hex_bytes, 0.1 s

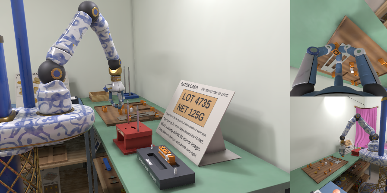R -167 315 1400, 2 100 2, -42 -1 91, 14, tips 0 -19 147, 7 4 143, -15 9 147. Base. Camera 422, -1 18 98, 100 3 0

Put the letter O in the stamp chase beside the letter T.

79171F7DB7EE7F1992FFF800800800800800800800800800800800800
